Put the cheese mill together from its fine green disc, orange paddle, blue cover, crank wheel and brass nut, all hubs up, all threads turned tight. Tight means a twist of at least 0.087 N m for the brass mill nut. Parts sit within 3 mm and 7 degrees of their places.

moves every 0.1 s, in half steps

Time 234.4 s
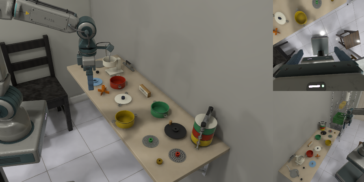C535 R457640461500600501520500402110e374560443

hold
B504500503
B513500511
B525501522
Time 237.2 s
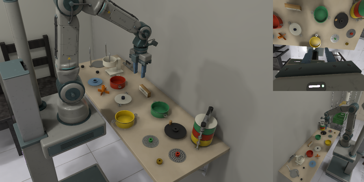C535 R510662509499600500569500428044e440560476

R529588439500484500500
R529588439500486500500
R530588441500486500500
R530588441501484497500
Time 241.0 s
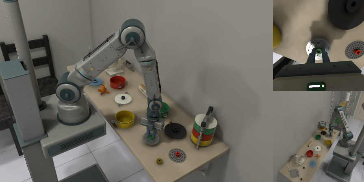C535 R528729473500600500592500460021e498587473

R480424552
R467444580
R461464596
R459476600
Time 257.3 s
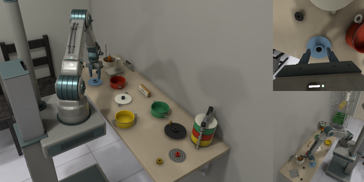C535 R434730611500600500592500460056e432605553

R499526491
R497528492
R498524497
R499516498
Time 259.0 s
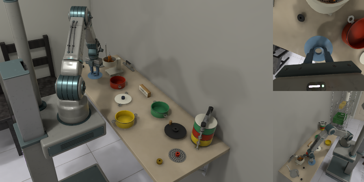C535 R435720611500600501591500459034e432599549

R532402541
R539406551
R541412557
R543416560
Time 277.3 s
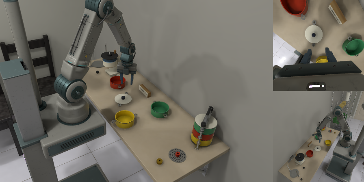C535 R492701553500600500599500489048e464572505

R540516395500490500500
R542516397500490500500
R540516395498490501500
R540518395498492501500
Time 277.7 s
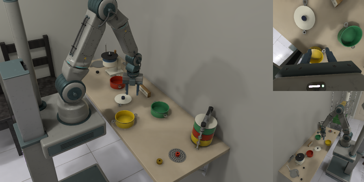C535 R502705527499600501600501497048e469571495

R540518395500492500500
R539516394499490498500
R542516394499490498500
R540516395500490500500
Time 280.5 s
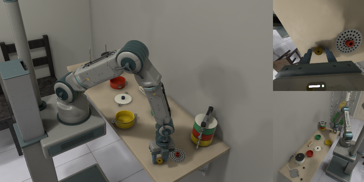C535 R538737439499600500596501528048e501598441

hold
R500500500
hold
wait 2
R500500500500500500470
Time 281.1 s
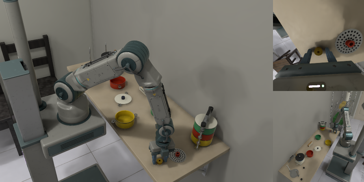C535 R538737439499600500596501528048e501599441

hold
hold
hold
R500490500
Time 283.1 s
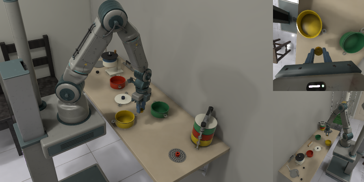C535 R514710501500600499562500578028e480573475

R460482602501476502500e481492551
R460482602501476502500e483496546
R460484602500476500500e487500542
R461484603502474499500e490502543
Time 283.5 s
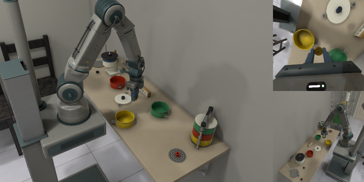C535 R504706525500600499545501589028e477572486

R461482603500474500500
R461482603500476500500
R460484602501476502500
R460484602501474502500
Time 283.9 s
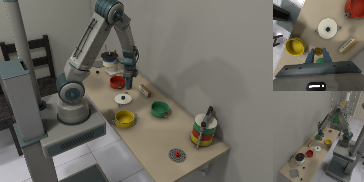C535 R495702547500600499528501596028e475574495

R462484601500474500500
R460482602502476499500
R460482602502476499500
R460482602500474500500
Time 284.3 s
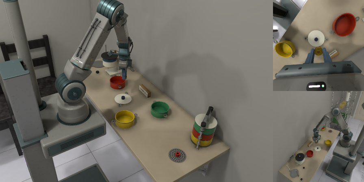C535 R487699569501600500509500600028e476577505

R460484602500474500500
R460484602501476502500
R460482602501476502500
R462482601500476500500
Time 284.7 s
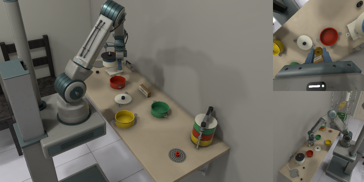C535 R478695590500600499491501600028e476584517

R460484602502474499500
R460484602502474499500
R460484602500476500500
R460486602500476500500
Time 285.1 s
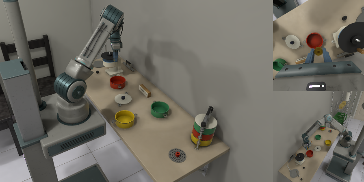C535 R470692612500600499472501596028e474594531

R460488602500474500500
R461490599503474501500
R463492595503476501500
R469496583502476499500
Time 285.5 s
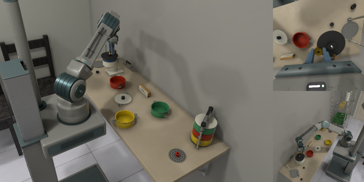C535 R462690631500600500457500590028e469607546

R474500568500476500500
R480504549500480500500
R488506532
R492504517
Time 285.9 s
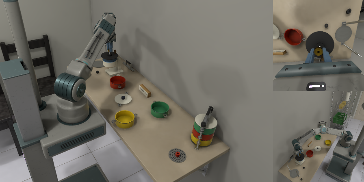C535 R457691643500600499445501583028e462619555

R497502507
hold
hold
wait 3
R498502501
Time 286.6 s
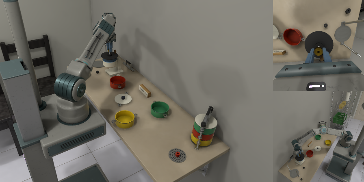C535 R457691643500600500445501584028e461620556

R496506501
R497510499
R499510498
R502510499501500502500
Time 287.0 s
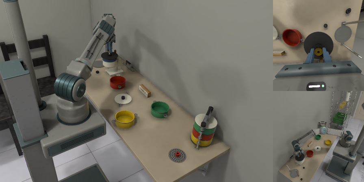C535 R457693643500600500445500584028e461621556

R500510500
R500510500
R500510500
R500500500
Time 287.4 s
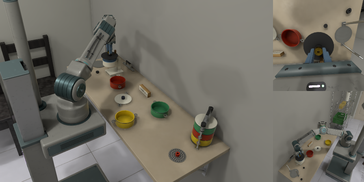C535 R457695643500600500445500584028e461621556

hold
hold
hold
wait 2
R500500500502546499500
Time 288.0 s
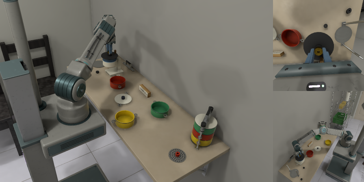C535 R457695643500600500448500585028e461621556

R500500500502592499500
R500500500500612500500
R500498500500612500500
R500498500502612499500
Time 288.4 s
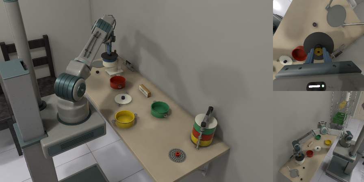C535 R457695643500600500526500597027e458619556

R500498500502612499500
R500498500500612500500
R500498500500612500500
R498498501502614499500
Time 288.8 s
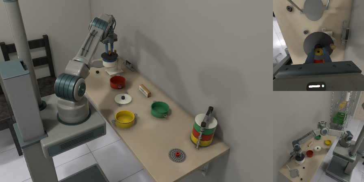C535 R457695643500600500589500546027e455617557

R498498501502614499500
R498498501502612499500
R498498501502612499500
R498498501502614499500
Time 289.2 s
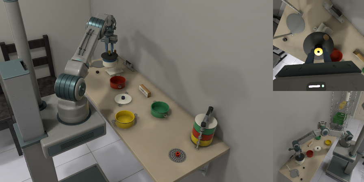C535 R457695643499600500594500465027e451616557

R498498501502614499500
R498498501501612497500
R498498501501612497500
R498498501501612497500
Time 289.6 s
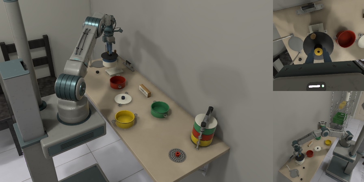C535 R457695643499600500547500412027e447616558

R498498501501612497500
R498498501501612497500
R497498499502612499500
R497498499502614499500
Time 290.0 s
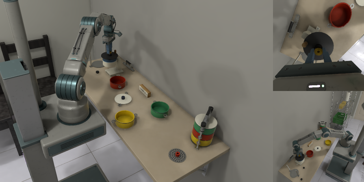C535 R457695643500600500467500406027e443615558

R497498499500614500500
R496498501502612499500
R496498501502604499500
R496498501502566499500
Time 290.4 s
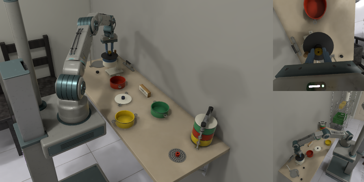C535 R457695643500600500406500466027e439616559

R496498501500526500500
hold
hold
R500500500500500500500
hold
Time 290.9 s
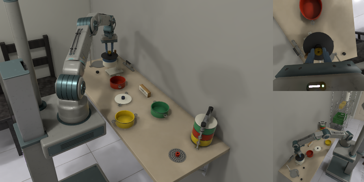C535 R457695643500600500404500471027e439616559

hold
hold
R500500500500500500500
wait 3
R500500500500498500514
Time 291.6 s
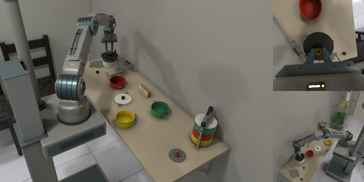C535 R457695643500600500404500472027e439616559

R497498499500494500500
R496498501500486500500
R497500499500450500500
R502500499500414500500
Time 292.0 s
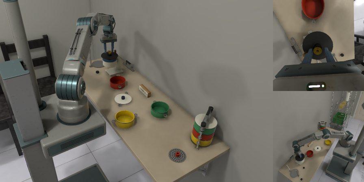C535 R456695643500600500410500456041e439616559

R503500498500396500500
R502500499500394500500
R500500500500392500500
R500500500498392501500
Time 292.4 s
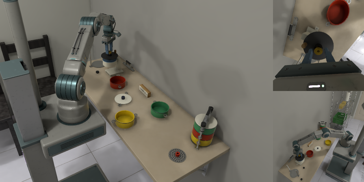C535 R457695643500600500466500406041e443615558

R502498499498394501500
R502500499500394500500
R500500500500392500500
R500500500498392501500
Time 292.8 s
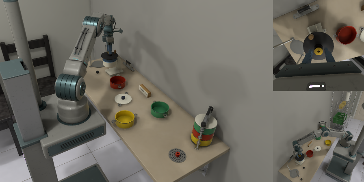C535 R457695643500600500543500410041e446615558

R500500500498394501500
R502500499500394500500
R502500499500392500500
R502500499498392501500
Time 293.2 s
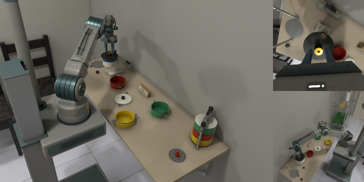C535 R457695643500600500591500458041e450616557

R500500500498392501500
R500500500500394500500
R500500500500394500500
R502500499500392500500
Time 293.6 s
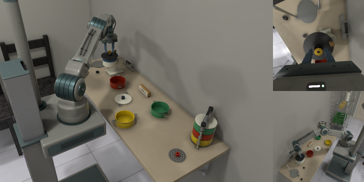C535 R457695643500600500594500535041e454617557

R502500499500392500500
R500498500500394500500
R500500500497394499500
R500500500497392499500
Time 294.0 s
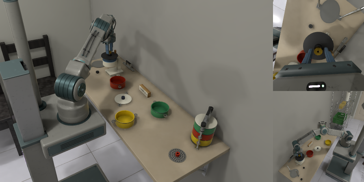C535 R457695643500600500532500595041e457618557

R502500499500392500500
R502500499501392502500
R500500500498394501500
R501500502498400501500
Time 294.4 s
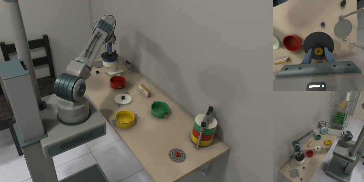C535 R457695643500600500455500589041e460620557

R500500500500436500500
hold
hold
R500500500500500500500
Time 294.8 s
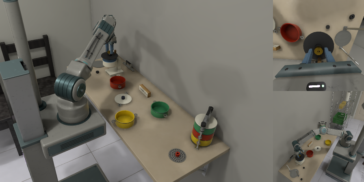C535 R457695643500600500432500573041e461620556

hold
hold
R500500500500504500477
R500500500500512500500
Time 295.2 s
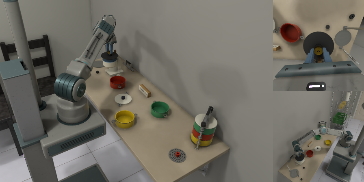C535 R457695643500600500433500574029e461620556

R500500500500546500500
R500500500500582500500e494498499
R500500500502600499500
R500500500502606499500
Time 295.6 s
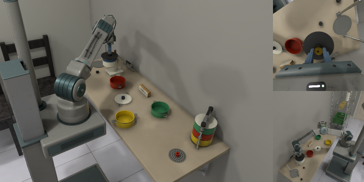C535 R457695643500600500486500599029e459620557

R498500501502608499500
R498500501502608499500
R499500503502608499500
R499500503502608499500
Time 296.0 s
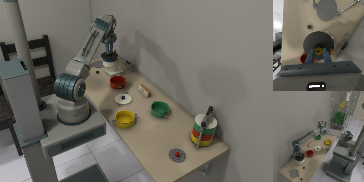C535 R457695643500600499553501585029e456618557

R499500503503608498500
R499500503503608498500
R501498504503608498500
R501498504502608499500
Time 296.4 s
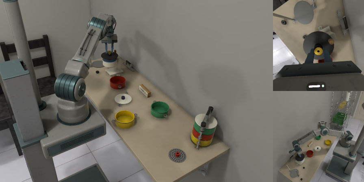C535 R457695643499600500599501512029e453617557

R501498504502610499500
R501498504502610496500
R501498504502608496500
R501498504501608497500
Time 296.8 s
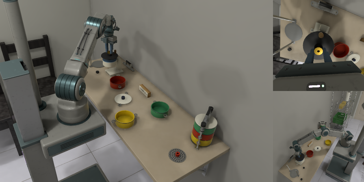C535 R457695643499600500583500445029e449616558

R501498504502608499500
R502498503501608497500
R502498503501608497500
R502498503501608497500
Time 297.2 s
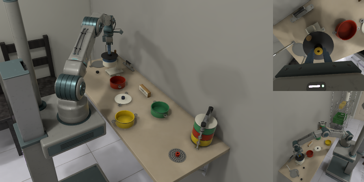C535 R457695643499600500509500400029e445616558

R502498503501608497500
R501498502502608499500
R501498502502608499500
R501498502502610499500
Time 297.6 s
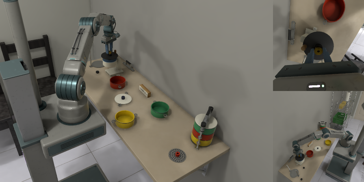C535 R457695643499600500435500424029e441616559

R500498500501610497500
R500498500501600497500
R500498500502564499500
hold
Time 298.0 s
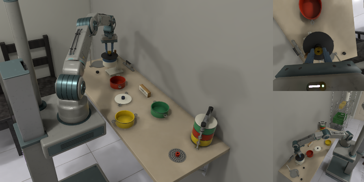C535 R457695643499600500404499472029e438617560

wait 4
R499496498
hold
hold
R499496498499498498512
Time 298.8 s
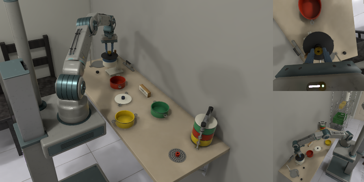C535 R457695643499600500404500473029e438616559

R499496498499490498500
R499496498500454500500
R500500500500416500500
R502502499500396500500
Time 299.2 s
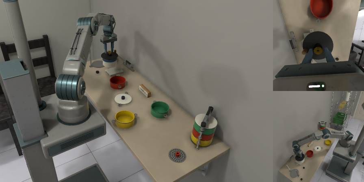C535 R457695643500600500423500436041e439616559

R502500499500394500500
R502500499500394500500
R502500499500392500500
R500500500498392501500
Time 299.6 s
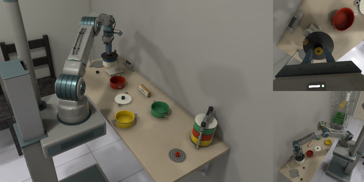C535 R457695643500600500482500402041e443615558

R500498500498394501500
R500500500500394500500
R502500499500392500500
R502498499498392501500
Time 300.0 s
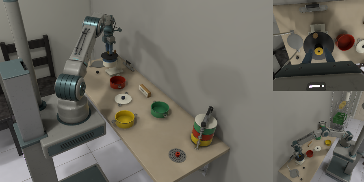C535 R457695643500600500557500418041e446615558

R500500500498394501500
R500500500500394500500e524502496
R499500498500392500500
R502500499498392501500
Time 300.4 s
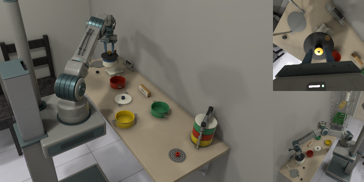C535 R457695643500600500600500493041e451616557

R502502499498394501500
R500500500500394500500
R502498499500394500500
R500498500500392500500
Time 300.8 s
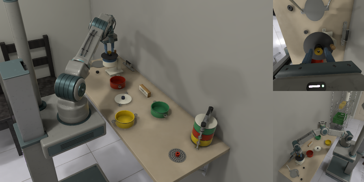C535 R457695643500600500582500557041e454617557

R500500500500392500500
R502500499500394500500
R502500499500394500500
R500502500497392499500
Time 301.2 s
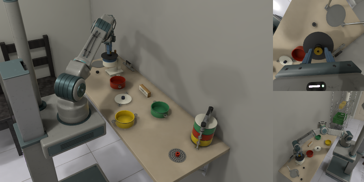C535 R457695643500600500507500600041e458618556

R500502500497392499500
R500500500500394500500
R502498499501400502500
R499500498500436500500
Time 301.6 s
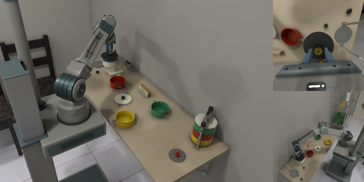C535 R457695643500600500438500578041e460620556

R500500500
hold
R502498499500500500500
hold
